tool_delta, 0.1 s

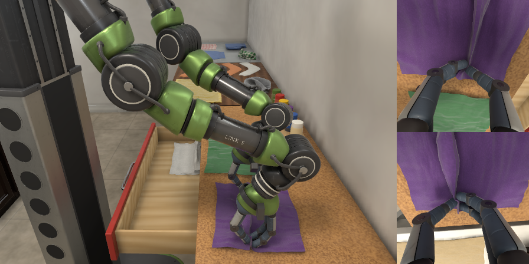R 120 533 495, 1 100 0, 100 -1 -4, 0, tips 0 -19 144, 12 -3 145, -12 0 145. L 129 532 694, 1 100 0, -100 1 4, 6, tips 0 13 144, 12 0 146, -12 -20 145. Base. Camera 1369, -1 45 89, 100 2 0

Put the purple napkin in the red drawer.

R501502497498499500501t500501500i500506501m500506500 L500499498502500500499t500501500i500497500m500500500 B500500500
